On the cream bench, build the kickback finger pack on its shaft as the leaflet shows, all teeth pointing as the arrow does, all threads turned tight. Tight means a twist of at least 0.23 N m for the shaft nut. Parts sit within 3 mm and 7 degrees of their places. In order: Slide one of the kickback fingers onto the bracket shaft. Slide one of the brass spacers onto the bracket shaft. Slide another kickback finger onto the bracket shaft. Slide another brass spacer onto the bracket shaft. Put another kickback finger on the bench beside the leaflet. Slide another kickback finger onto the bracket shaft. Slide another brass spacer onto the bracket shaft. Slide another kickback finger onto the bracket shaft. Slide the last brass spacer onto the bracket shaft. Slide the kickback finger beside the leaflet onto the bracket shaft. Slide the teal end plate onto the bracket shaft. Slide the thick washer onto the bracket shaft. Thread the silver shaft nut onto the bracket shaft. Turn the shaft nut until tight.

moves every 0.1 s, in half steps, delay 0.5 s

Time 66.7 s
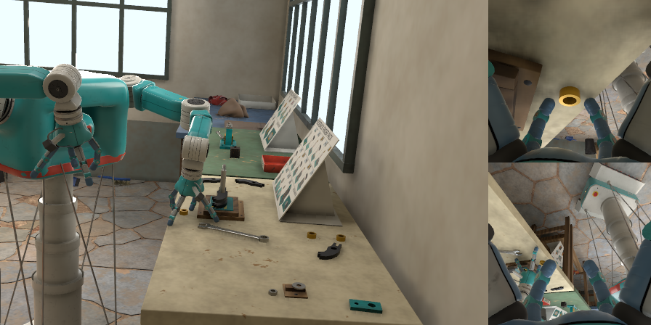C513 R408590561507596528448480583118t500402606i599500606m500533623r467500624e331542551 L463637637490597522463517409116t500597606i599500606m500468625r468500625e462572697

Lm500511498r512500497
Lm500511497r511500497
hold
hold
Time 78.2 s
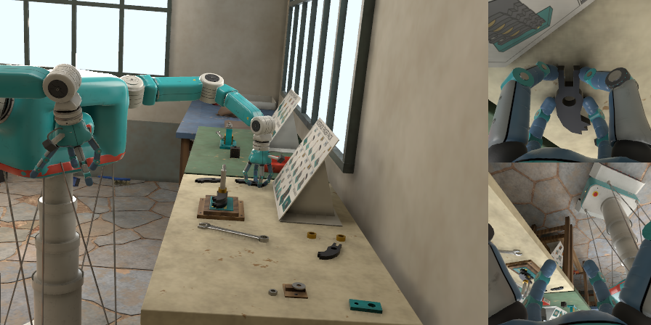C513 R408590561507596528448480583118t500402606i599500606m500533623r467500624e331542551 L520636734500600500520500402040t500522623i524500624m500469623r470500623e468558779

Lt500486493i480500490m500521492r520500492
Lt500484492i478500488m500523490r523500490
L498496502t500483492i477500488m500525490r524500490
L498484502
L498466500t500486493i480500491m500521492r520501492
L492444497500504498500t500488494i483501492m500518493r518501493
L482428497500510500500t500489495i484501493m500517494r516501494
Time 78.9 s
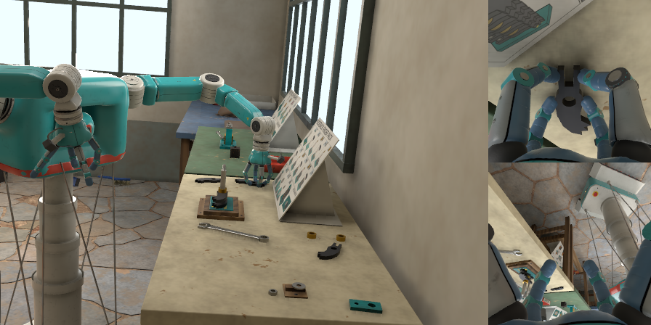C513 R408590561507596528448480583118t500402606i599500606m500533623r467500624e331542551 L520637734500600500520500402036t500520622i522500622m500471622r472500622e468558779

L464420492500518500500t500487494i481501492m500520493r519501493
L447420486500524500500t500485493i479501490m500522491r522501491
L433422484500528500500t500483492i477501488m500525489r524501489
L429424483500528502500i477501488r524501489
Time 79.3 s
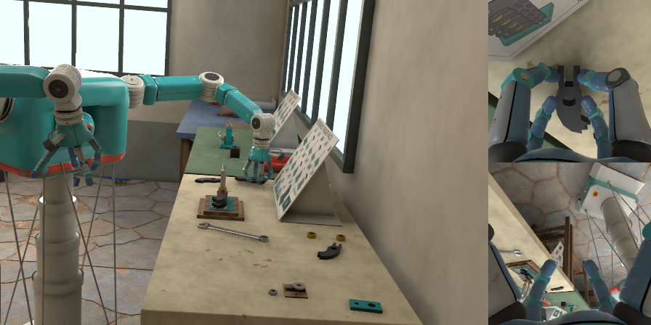C513 R408590561507596528448480583118t500402606i599500606m500533623r467500624e331542551 L519631734500600500519500402036t500520622i522500622m500471623r472500622e467556781

L427426483500528502500i477501488r524501489
L425428481500528502500i477501488r524501489
L425430481500528502500
L425430481500528502500
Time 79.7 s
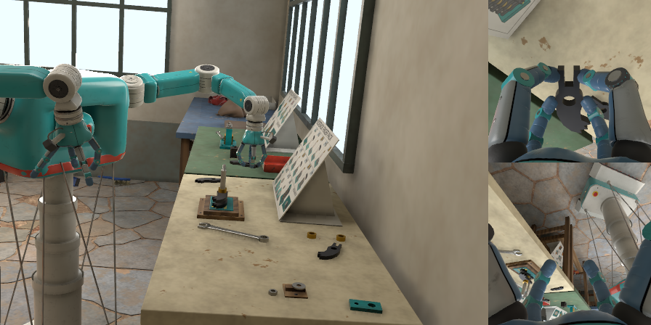C513 R408590561507596528448480583118t500402606i599500606m500533623r467500624e331542551 L509615731501600500502500400036t500520622i522500622m500471623r472500622e462548787

L429436483500526500500
L435442486500524500500e486478505
L447452488502518502500e492482501
L458462491502512502500e496488500
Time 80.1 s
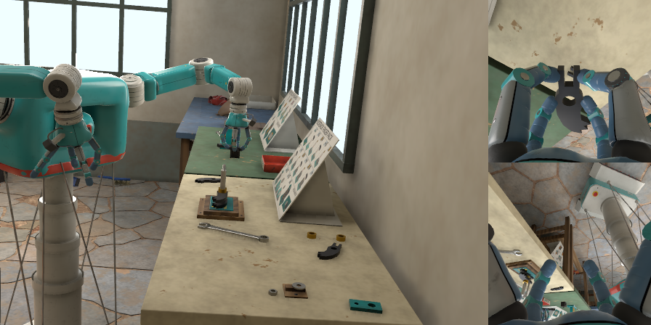C513 R408590561507596528448480583118t500402606i599500606m500533623r467500624e331542551 L493600727500600500481500402036t500520622i522500622m500471623r472500622e457542791

L476478494
hold
hold
hold
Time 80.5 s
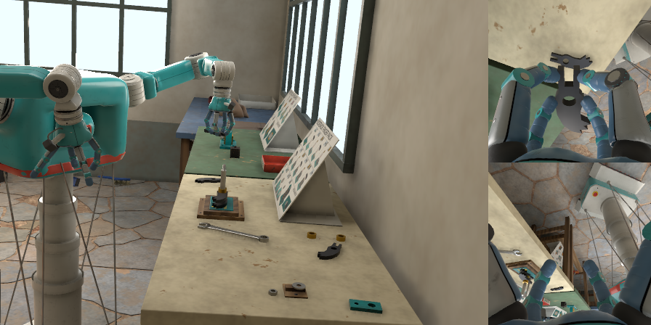C513 R408590561507596528448480583118t500402606i599500606m500533623r467500624e331542551 L479588724501600500465501406036t500520622i522500622m500471623r472500622e454538793

Li477501488r524501489
Li477501488r524501489
Li477501488r524501489 B505500494
Li477501488r524501489 B515500484
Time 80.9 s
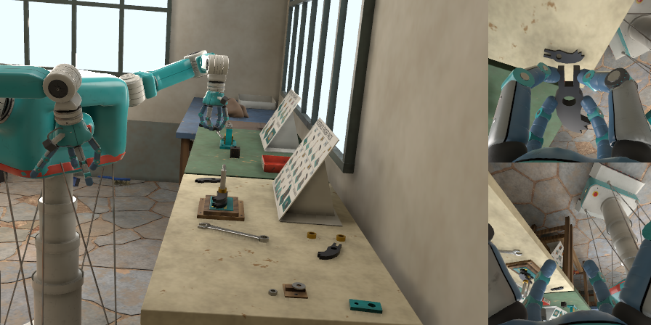C513 R408590561507596528448480583118t500402606i599500606m500533623r467500624e331542551 L476585723500600501462501407036t500520622i522500622m500471623r472500622e454537792

Li477501488r524501489 B525499471
R502502496 L504500494i477501488r524502489 B535499460
L502498494i477502488r524502489 B544498451
R498498498 Li477502488r524502489 B552496443
Li477502488r524502489 B558494437
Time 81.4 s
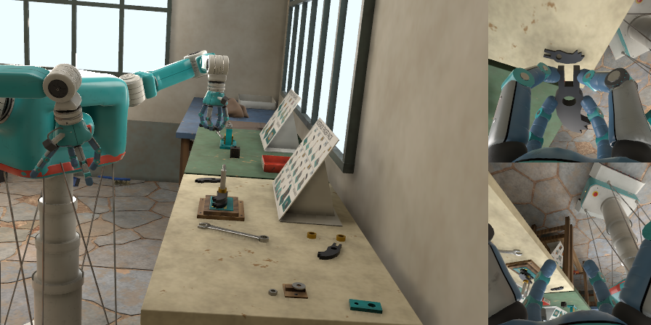C513 R408589560507596527448480583118t500402606i599500606m500533623r467500624e331542550 L477585722500600500462500408036t500520622i522500622m500471623r472500622e458537789

Li477502488r524502489 B564493435
Li477502488r524502489 B567492438
Li477502488r524502489 B569490443
Li477502488r524502489 B568489447
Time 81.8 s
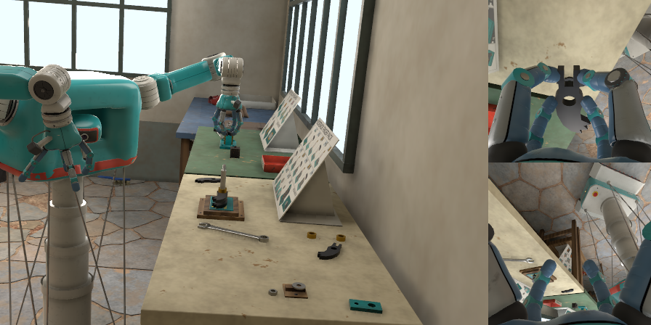C513 R405589545511596526459480589118t500402606i599500606m500533623r467500624e326542544 L494585696500600500451500413036t500520622i522500622m500471623r472500622e486537762

Lt500484492i477502488r524502489 B566488452
Li477502488m501525488r524502489 B562487456
Li477502488m501525488r524502489 B556485462
Li477502489r524502489 B550484470
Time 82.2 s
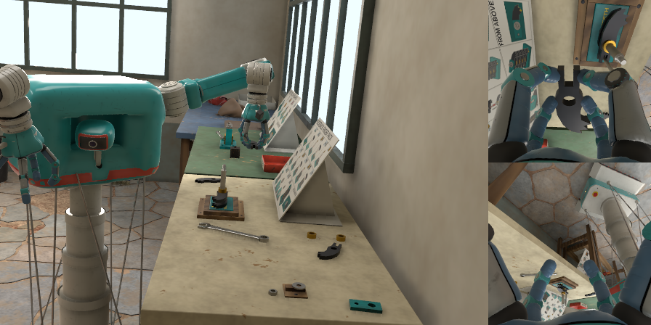C513 R392589520517596523481480596118t500402606i599500606m500533623r467500624e316542538 L515586646500600500432500427036t500520622i522500622m500471623r472500622e523537712

R500496502 Li477502488m501525489r524502489 B541483480
L498496504i477502489m501525489r524502489 B531482489
L497494508i477502489m501525489r524502489 B520481500
R497494508 Li477502489m501525489r524502489 B509480512
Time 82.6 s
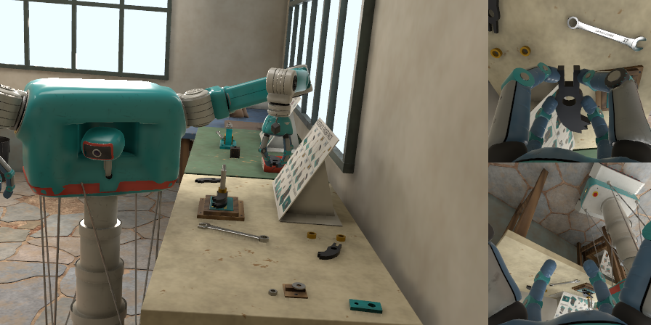C513 R379590499521596519501480598118t500402606i599500606m500533623r467500624e308542532 L525586597500600501418501443036t500520622i522500622m500471623r472500622e546537661

Li477502488m501525489r524502489 B501479522
R502496506 L501496508i477502488m501525489r524502489 B498480521
Li477502488m501525489r524502489 B497481516
Li477502489m501525489r524502489 B496482521
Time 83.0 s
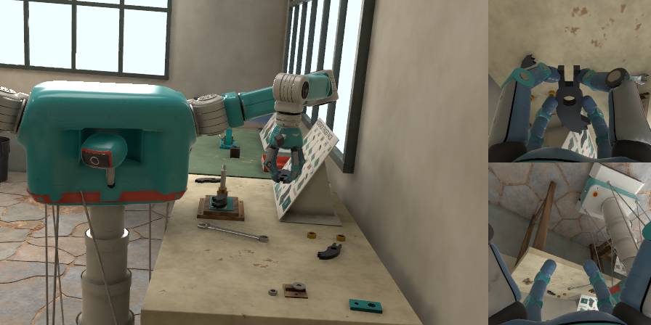C513 R370590486523596517513480597118t500402606i599500606m500533623r467500624e305542529 L527586567500600501412501453035t500520622i522500622m500471623r472500622e555537633

Li477502489m501525489r524502489 B496482526
R502496504 Li477502489m501525489r524503489 B496484528
Li477503488m501525489r524503489 B496485534
R500498500 Li477503488m501525489r524503489 B496486540
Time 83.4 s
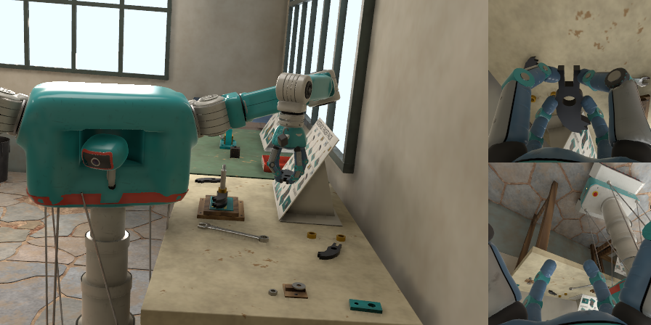C513 R375589484522596518509480598118t500402606i599500606m500533623r467500624e309542522 L529586570500600500414500450036t500520622i522500622m500471623r472500622e554537639

L500496502i477503488m501525489r524503489 B496487545
Li477503488m501525489r524503489 B496489549
Li477503488m501525489r524503489 B496491553
R500498500 Li477503488m501525489r524503489 B497493558
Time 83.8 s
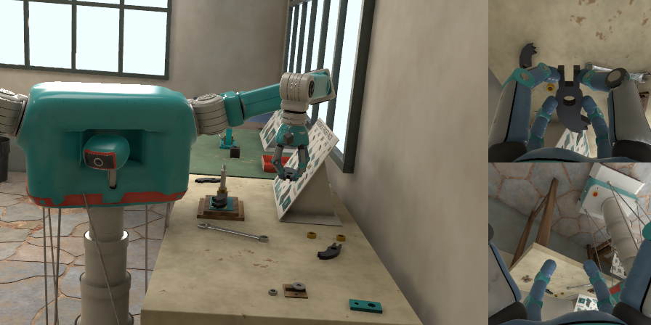C513 R386590481521596519501480598118t500402606i599500606m500533623r467500624e318542513 L532586580500600500418501443036t500520622i522500622m500471623r472500622e550537652

R502498500 Li477503488m501525489r524503489 B497494563
L500498502i477503488m501525489r524503489 B498496568
L500496504i477503489m501525489r524503489 B498498571
Li477503489m501525489r524503489 B499501573
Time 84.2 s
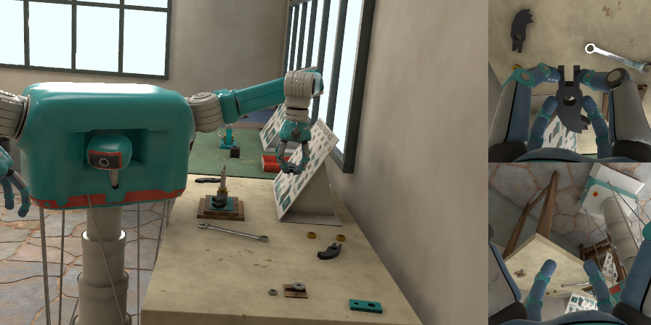C513 R404589479518596522488480597118t500402606i599500606m500533623r467500624e333542501 L535585598500600500427501432036t500520622i522500622m500471623r472500622e542537672

R500498502 Li477503488m501525489r524503489 B499503577
Li477503488m501525489r524503489 B500506580
Li477503488m501525489r524503489 B501508584
Li477503488m501525489r524503489 B502511585
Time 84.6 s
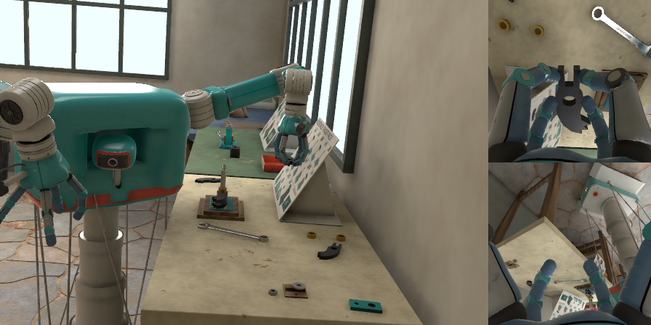C513 R430589480513596525469480593118t500402606i599500606m500533623r467500624e356542488 L535586622500600500441501419036t500520622i522500622m500471623r472500622e527537697

R502498500 Li477503488m501525489r524503489 B502513584
Li477503488m501525489r524503489 B501516582
Li477503488m501525489r524503489 B500518578
Li478503488m501525489r524503489 B500521575
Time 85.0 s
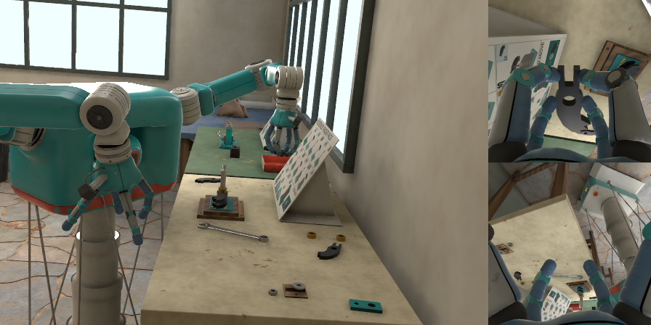C513 R459590488507596528449480584118t500402606i599500606m500533623r467500624e386542478 L529585649500600501461501408036t500520622i522500622m500471623r472500622e504537722

R498498500 Li477504488m501525489r524504489 B499524576
R500498502 Li478504489m501525489r524504489 B499527576
Li478504489m501525489r524504489 B498529576
L498496502i478504489m501525489r524504489 B498532571
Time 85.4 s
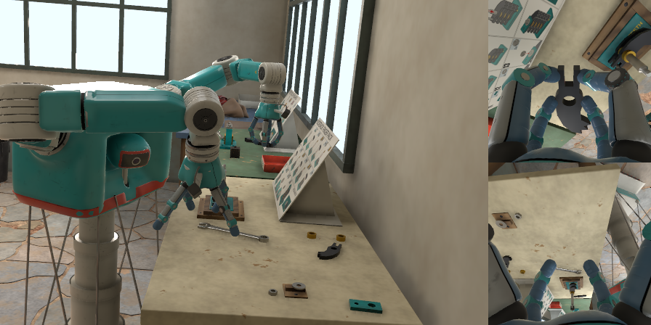C513 R492590504500596529428480567118t500402606i599500606m500533623r467500624e425542475 L517585679500600501487500401036t500520622i522500622m500471623r472500622e474537741

Li478504489m501525489r524504489 B498536567
L500496502i478504489m501525489r524504489 B498538564
Li478504489m501525489r524504489 B497541557
Li478504489m501525489r524504489 B497544560
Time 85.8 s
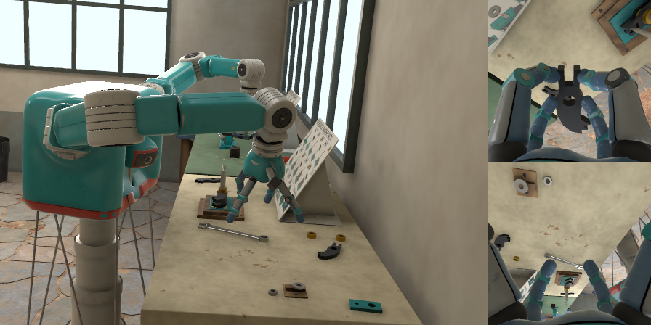C513 R519590527493596528414480547118t500402606i599500606m500533623r467500624e461542482 L499585702500600501513501401036t500520622i522500622m500471623r472500622e442537752

Li478504488m501525489r524504489 B499545568
Li478504488m501525489r524504489 B501547568
Li478504489m501525489r524504489 B502549561
Li478504489m501525489r524504489 B505551552
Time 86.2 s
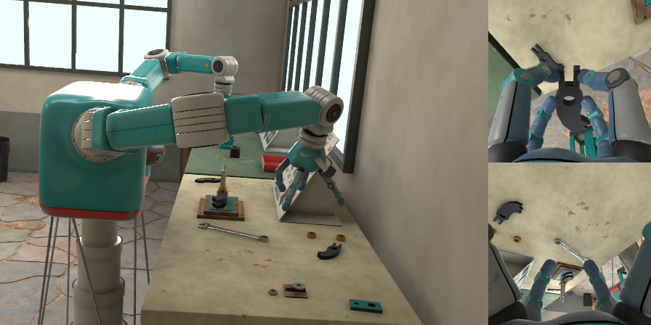C513 R537590551487596525406480527118t500402606i599500606m500533623r467500624e488542494 L480586718500600500533500406036t500520622i522500622m500471623r472500622e415537754

Li478504489m501525489r524504489 B507553542
R500498502 Li478504489m501525489r524504489 B507554528
Li478504489m501525489r524504489 B506555520
L500494496i478504489m501525489r524504489 B505557512
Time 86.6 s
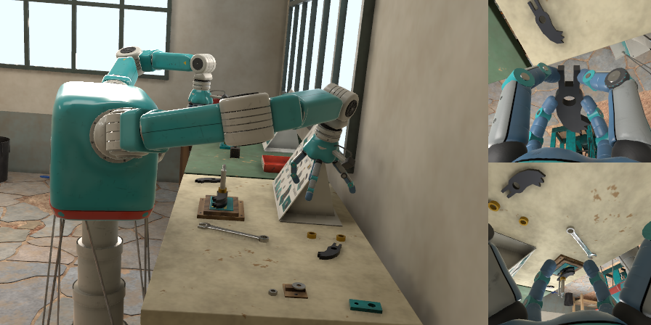C513 R547590576482596522402480509118t500402606i598500606m500533623r467500624e511542510 L459586728500600500551500414036t500520622i522500622m500471623r472500622e386537750

Li478504489m501525489r524504489 B505558508
Li478504489m501524489r524504489 B504558513
Li478504489m501524489r524504489 B504559505
Li478504489m501524489r524504489 B503560498
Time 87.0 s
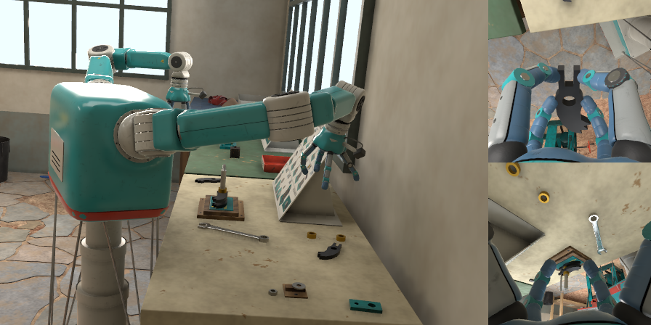C513 R553590599479596519402480492118t500402606i598500606m500533623r467500624e528542527 L440586734500600500565500424036t500520622i522500622m500471623r472500622e368537745

Li478504488m501524489r524504489
R496496496 Li478504488m501524489r524504489
Li478504489m501524489r524504489
Li478504489m501524489r524504489
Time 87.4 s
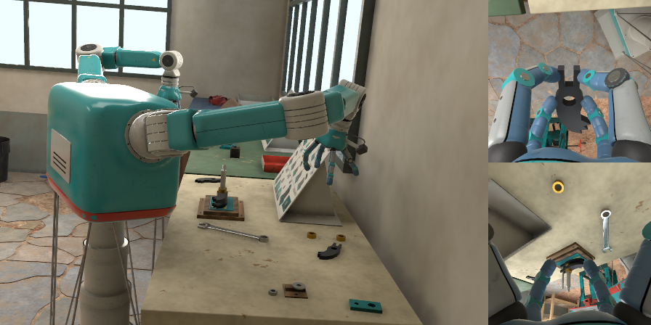C513 R554589606478596518403480487118t500402606i598500606m500533623r467500624e532542532 L435586736500600500569500428036t500520622i522500622m500471623r472500622e363537743

Li478504489m501524489r524504489
Li478504488m501524489r524504489
Li478504488m501524489r524504489
Li478504489m501524489r524504489
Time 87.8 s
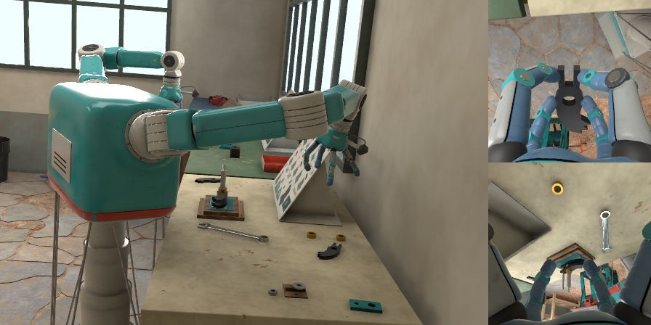C513 R554589605478596518403480488118t500402606i598500606m500533623r467500624e531542531 L436585735500600500568501427036t500520622i522500622m500471623r472500622e364537744

Li478504489m501524489r524504489
Li478504488m501524489r524504488
R496496502502500500500t500516512i476500515m500507500r493500499 L502496496498500500500i478504488m501524489r524504488 B500500500
R479494513510500505500t500535518i462500517 L517490481492502495500i478504488m501524489r524504489
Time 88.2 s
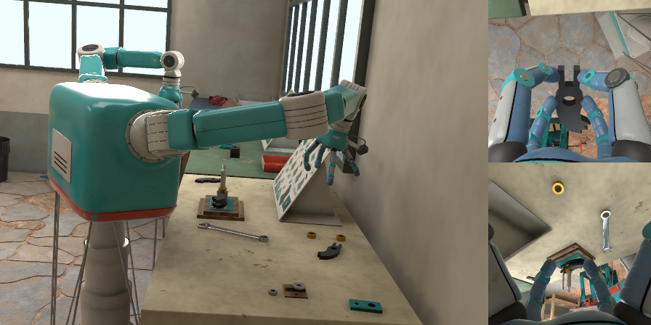C513 R555590605478596518403480487118t500402606i598500606m500533623r467500624e532542531 L436586736499600500569501427036t500520622i522500622m500471623r472500622e364537743

R460490527519498511500t500534515 L532484464485504489500i477504488m501524489r524504489
R455486521527500516500t500524507i479500505r497500500 L551482449477510482500i477504488m501524489r524505489
R456492525533500518500t500514501i486500501 L562484446471512480500i477505488m501524489r524505489
R454488531535500516500t500511500i488500500 L556482446469512478500i477505488m501524489r524505489
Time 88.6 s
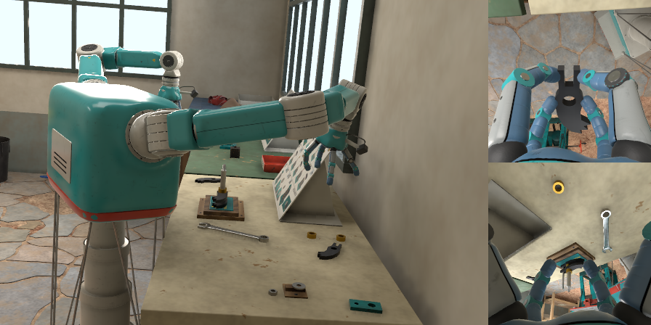C513 R555589605478596518403480487118t500402606i598500607m500533623r467500624e532542531 L436586735500600500569500427036t500520622i522500622m500471623r472500622e364537743

R450486535533498516500t500511500i488500500 L546480447469510478500i477505488m501524489r524505489
R451488537533496516500t500512500i488500500 L545482449470510476500i477505488m501524489r524505489
R455490539535498516500t500512500i488500500 L549484449472508476500i477505488m501524489r524505489
R455490537535500516500t500502500i496500500m500495500r505500500 L552484447472508476500i477505488m501524489r524505489
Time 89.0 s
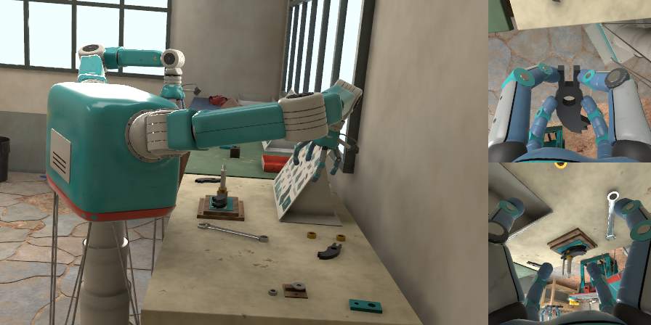C513 R547588611469590532405473483087t500439623i561500623m500539623r461500623e530544527 L445583727508599487564484425036t500520622i522500622m500471623r472500622e369538745

R454490533533500516500t500511498i483500497m500482496r518500496 L550482447472510474500i477505488m501524489r524505489e522508505
R452490533535500516500t500502500i497500500m500498500r502500500 L552482447472510472500i477505488m501524489r524505489
R454490533535500516500t500512498i485500497m500490497r510500497 L554484447472508472500i477505488m501524489r524505489
R454492533535500516500t500499501i504500501m500510502r490500502 L554484447472506474500t500483491i477505488m501524489r524505489
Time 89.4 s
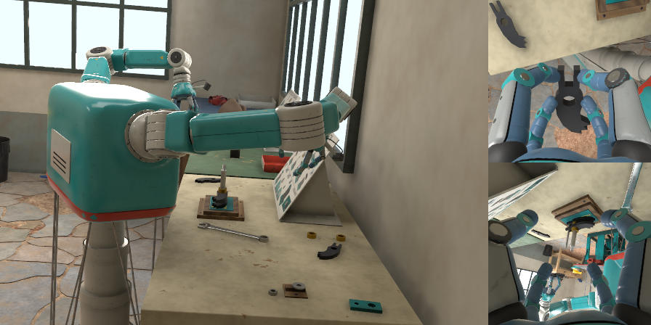C513 R536586619458574553409467474073t500453623i547500623m500540623r461500623e530549523 L456580715523590464553457427036t500520622i522500622m500471623r472500622e373540747

R452492535535500514500m500509501 L552484447472506474500i477505488m501524489r524505489
R452490535533500514500 L552484445472506472500i477505488m501524489r524505489
R452490535533502514500t500498500 L552486445474506470500i477505488m501524489r524505489
R452492535535502516500r498500500 L552486447474506470500i477505488m501524489r524505489
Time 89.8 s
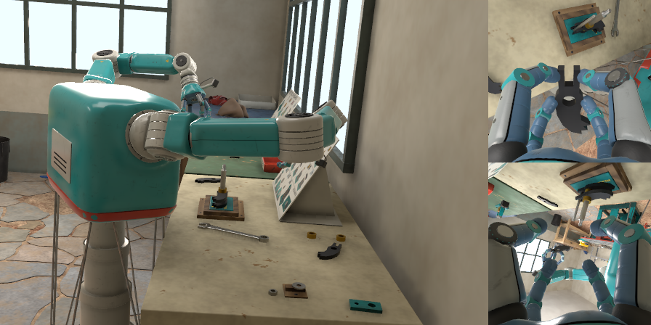C513 R526583627451553569413464466057t500461623i536500622m500531622r469500622e530555521 L468576703536575444538434435036t500520622i522500622m500471623r472500622e379543748

R452492535535502516500 L552484445474504470500i477505488m501524489r524505489
R456492533529502512500 L554484445474504470500i477505488m501524489r524505489
R460492529522502507500 L554484445474504470500i477505488m501524489r524505489e559564494
R473494516512500505500 L552486443474502472500i477505488m501524489r524505489
